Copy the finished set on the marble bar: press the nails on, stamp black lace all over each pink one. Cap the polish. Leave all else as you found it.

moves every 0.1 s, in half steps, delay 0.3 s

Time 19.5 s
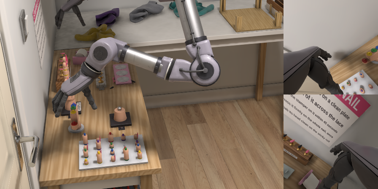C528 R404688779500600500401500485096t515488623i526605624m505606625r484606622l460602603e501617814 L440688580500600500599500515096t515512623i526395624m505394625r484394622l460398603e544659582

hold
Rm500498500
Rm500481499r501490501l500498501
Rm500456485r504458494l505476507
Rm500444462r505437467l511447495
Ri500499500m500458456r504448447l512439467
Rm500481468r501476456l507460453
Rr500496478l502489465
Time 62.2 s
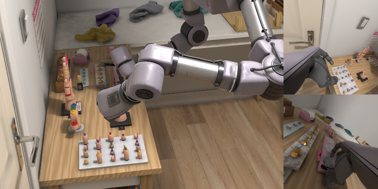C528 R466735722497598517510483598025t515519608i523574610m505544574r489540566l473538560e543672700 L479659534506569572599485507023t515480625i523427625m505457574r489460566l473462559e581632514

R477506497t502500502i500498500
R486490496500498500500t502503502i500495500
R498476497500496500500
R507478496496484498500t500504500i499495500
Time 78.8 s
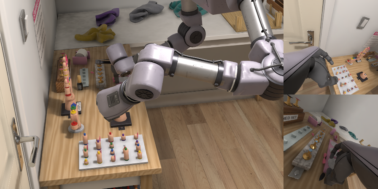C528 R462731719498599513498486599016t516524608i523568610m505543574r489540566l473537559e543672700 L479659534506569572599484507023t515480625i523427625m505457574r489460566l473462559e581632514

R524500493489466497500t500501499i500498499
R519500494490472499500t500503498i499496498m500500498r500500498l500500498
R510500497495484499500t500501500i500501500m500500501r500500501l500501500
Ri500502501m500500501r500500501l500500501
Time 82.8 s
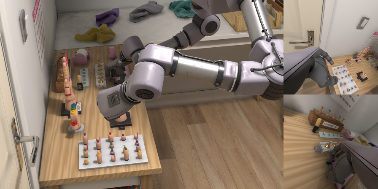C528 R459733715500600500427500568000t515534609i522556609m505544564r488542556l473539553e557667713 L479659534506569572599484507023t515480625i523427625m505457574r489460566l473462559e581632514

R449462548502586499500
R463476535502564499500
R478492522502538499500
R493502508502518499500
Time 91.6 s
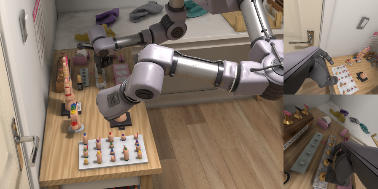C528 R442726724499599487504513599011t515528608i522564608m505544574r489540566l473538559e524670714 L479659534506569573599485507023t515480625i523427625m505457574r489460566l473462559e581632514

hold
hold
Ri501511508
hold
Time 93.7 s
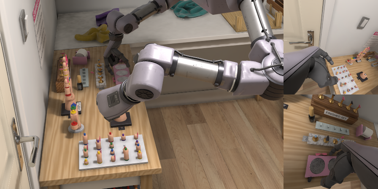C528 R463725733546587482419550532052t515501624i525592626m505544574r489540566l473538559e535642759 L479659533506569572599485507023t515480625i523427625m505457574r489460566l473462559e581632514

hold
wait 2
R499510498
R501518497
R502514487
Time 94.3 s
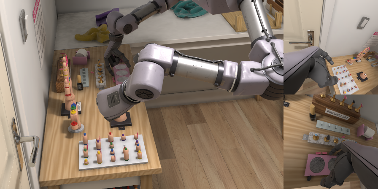C528 R463725733547587482419550532052t515501624i525592626m505544574r489540566l473538559e535642759 L479659534506569572599485507023t515480625i523427625m505457574r489460566l473462559e581632514

R503506482
R502502476
R504502475
R506502474
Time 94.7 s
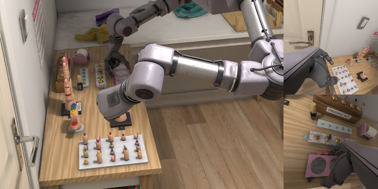C528 R463728732547587482419550532052t515501624i525592626m505544574r489540566l473538559e536646756 L479659534506569572599485507023t515480625i523427625m505457574r489460566l473462559e581632514

R505502476i500501499
R504502475i500502499
R504502475
R504500475
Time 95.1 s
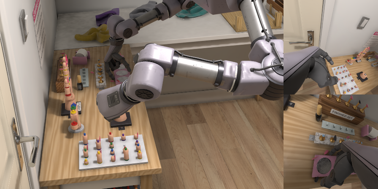C528 R464728727547587482419550532052t515501624i525591626m505544574r489540566l473538559e538650751 L479659534506569572599485507023t515480625i523427625m505457574r489460566l473462559e581632514

R505502476
R504502475
R504502475
R506502474
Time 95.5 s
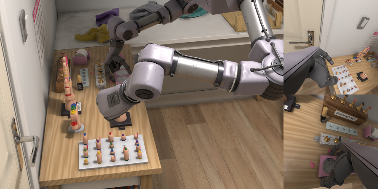C528 R465728722547587482419550532053t515501624i525593625m505544574r489540566l473538559e539654747 L479659534506569572599485507023t515480625i523427625m505457574r489460566l473462559e581632514

R505502476
R505502476i500501501
R504500479
R503490489
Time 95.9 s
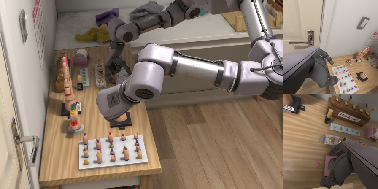C528 R466728717546587482419550532052t515501624i525592625m505544574r489540566l473538559e541658741 L479659534506569572599485507023t515480625i523427625m505457574r489460566l473462559e581632514

R500480500
R499474505i500499500
R499474503501500502500t500502500i500500499
R496490500504500511500t501506496i500497499
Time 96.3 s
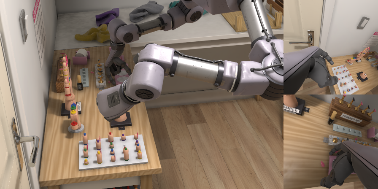C528 R466726713547587482419550532053t515501624i525594626m505544574r489540566l473538559e542660737 L479659533506569572599484507023t515480625i523427625m505457574r489460566l473462559e581632514

R489510502510500526500t500509491i499494496
R480530502518500547500t500510487i499491492
R477540504524500562500t500510487i499490488
R482536501522500554500t500510492i499491488
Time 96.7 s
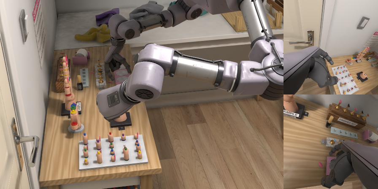C528 R465723714542590484417544533047t515505623i525591625m505544574r489540566l473538559e543658740 L479659534506569572599485507023t515480625i523427625m505457574r489460566l473462559e581632514

R488524500515500538500t500511497i499491492
R493514500507500521500t500508499i499490496
Ri499490499
R500502500501500502500i499495500
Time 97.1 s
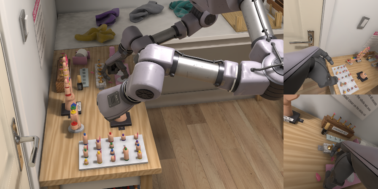C528 R460730715506600498407507537028t515518609i524578612m505544574r489540566l473538559e556662727 L479659533506569572599484507023t515480625i523427625m505457574r489460566l473462559e581632514

Ri500495500
Ri500496500
Rt500501500
Rt500503500
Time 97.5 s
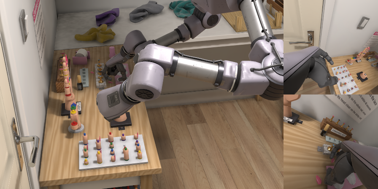C528 R459732715500600500407500537016t516525608i523568610m505544574r489540566l473538559e559662724 L479659534506569572599485507023t515480625i523427625m505457574r489460566l473462559e581632514

Rt500499500
Rt500502499i500497498m500500499r500500499l500500499
Rt500502500i500501500m500500501r500499500l500499500
Rt500501500i500499500m500499500
Rt500503499i500497499m500500498r500500498l500500499
Rt500501500i500501500m500501500r500501500l500501500
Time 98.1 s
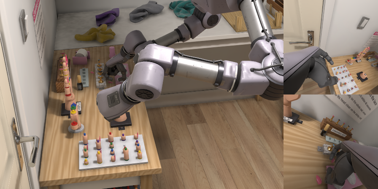C528 R459732715500600500407500537013t516526608i522564609m505544574r489540566l473538559e559662724 L479659534506569572599485507023t515480625i523427625m505457574r489460566l473462559e581632514

Rm500500501r500500501
Ri500503501l500500501
hold
R500498500t500498500i500502500
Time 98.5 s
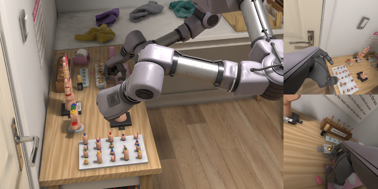C528 R459732715500600500407500537009t516529607i522562608m505544573r489540565l473538559e559662724 L479659534506569572599485507023t515480625i523427625m505457574r489460566l473462559e581632514

R508490498498500497500t500494500i501506500
R518482495496500489500t500492500i501509500
R542478490489500472500t500489500i501510500
R565478486483500454500t500489504i501511504
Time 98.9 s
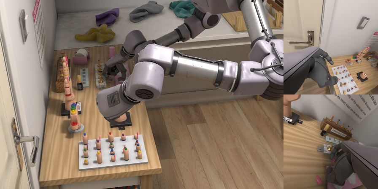C528 R459731715500600500407501537012t516528608i523565609m505543575r489540566l473538560e559662724 L479659534506569572599485507023t515480625i523427625m505457574r489460566l473462559e581632514

R580480482479500447500t500489508i501511509
R576482480480498449500t500489513i501509512
R560492484484498461500t500490512i501509512
R536502491490500474500t500492508
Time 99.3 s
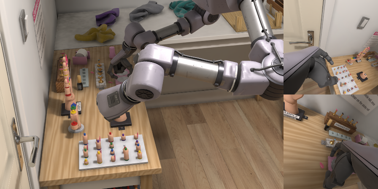C528 R470727712523597491410525536031t516515610i524578612m505543575r489540566l473538560e560660729 L479659534506569572599484507023t515480625i523427625m505457574r489460566l473462559e581632514

R514504497i500505503
hold
R500500500499500498500t500498500i500502500
hold
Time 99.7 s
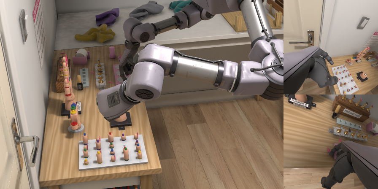C528 R482725709546587482419549532049t515503624i524590625m505543575r489540566l473538560e558657736 L479659534506569572599484507023t515480625i523427625m505457574r489460566l473462559e581632514

hold
hold
hold
hold
hold
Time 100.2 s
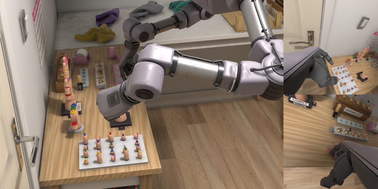C528 R482725709547587482419550532052t515501624i525592626m505543575r489540566l473538560e557657736 L479659534506569572599485507023t515480625i523427625m505457574r489460566l473462559e581632514

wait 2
R500510500
R497518499
R487516501
R474506503
R469500506
R474498503i500503500
R488490500
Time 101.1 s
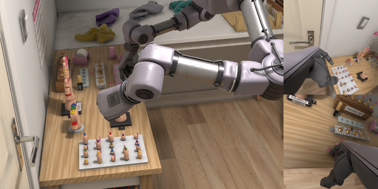C528 R481728709547586482420550532052t515500624i524591626m505543575r489540566l473538560e556658734 L479659533506569572599484507023t515480625i523427625m505457574r489460566l473462559e581632514

R500480500
R504472500
R501472502501500502500t500503500i500499500
R486482503505496513500t500506496i500495498
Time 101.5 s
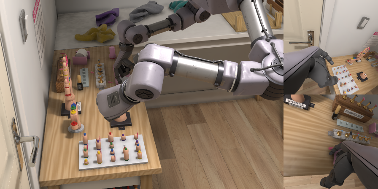C528 R476727710547587482419550532052t515501624i525593626m505543575r489540566l473538560e551659735 L479659534506569572599485507023t515480625i523427625m505457574r489460566l473462559e581632514

R472496507510494526500t500510491i499492494
R462520510515492547500t500511486i499490489
R459538512520490560500t500510488i499490486
R473544509520490555500t500510493i499491490
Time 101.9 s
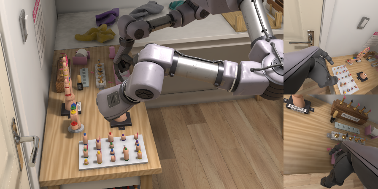C528 R475722711543589484417546532049t515503624i525591625m505543575r489540566l473538560e552657738 L479659534506569572599485507023t515480625i523427625m505457574r489460566l473462559e581632514

R488538503514492540500t500510497i499491495
R496524500507496524500i499490499
R500510500503498510500
Ri499495500
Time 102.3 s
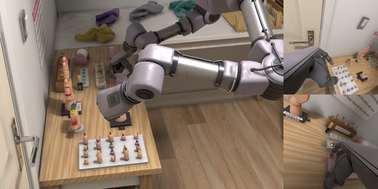C528 R466728713510599497405511530028t515517609i524577611m505543575r489540566l473538560e562660728 L479659533506569572599484507023t515480625i523427625m505457574r489460566l473462559e581632514

Ri500496500
Rt500501500
Rt500502500
Rt500503500
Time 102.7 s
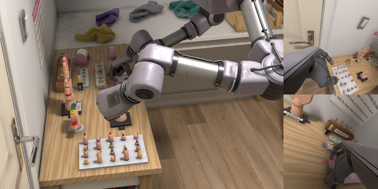C528 R465731713500600500404500527016t515524608i523567610m505543575r489540566l473538560e565660725 L479659534506569572599485507023t515480625i523427625m505457574r489460566l473462559e581632514

Rt500501500i500498499m500500499r500500499
Rt500503499i499495498m500500497r500500498l500500498
Rt500501500i500501500m500501500r500501500l500499500
Rt500501500i500502500m500500501r500500501l500500501
Ri500503501r500500501l500500501
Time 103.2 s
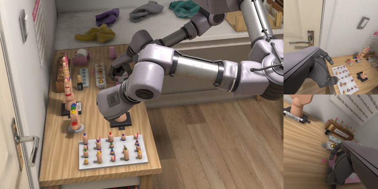C528 R465731713500600500404500528012t516527608i522564610m505543575r489540566l473538560e565660725 L479659534506569572599485507023t515480625i523427625m505457574r489460566l473462559e581632514

hold
hold
R496502498500490500500
R494506497500476500500
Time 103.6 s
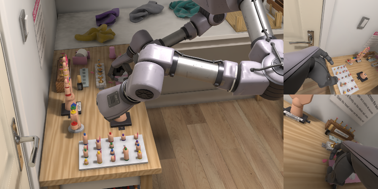C528 R465731713500600500404500528011t516528608i522564609m505543574r489540566l473537560e565660725 L479659534506569572599485507023t515480625i523427625m505457574r489460566l473462559e581632514

R485510495500456500500
R483514494499440498500
R482516492500440500500
R485516495498452501500
